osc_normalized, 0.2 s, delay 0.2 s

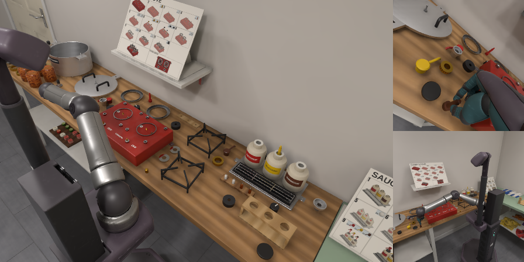R 305 648 50, 0 0 -100, 100 -1 0, 1, tips 15 33 124, 17 55 126, 6 44 73, -10 40 65, -21 39 59. Base. Camera -200 -519 942, 60 46 -65, 64 -77 5

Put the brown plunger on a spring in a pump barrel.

[-0.010, -0.025, 0.188, 0.007, 0.011, -0.028, 1.00, 0.000, 0.000, 0.000, 0.000, -0.010, 0.006, 0.000, 0.000, -0.008, 0.000, 0.000, -0.008, -0.001, 0.006, -0.011, 0.000, 0.000, 0.000]
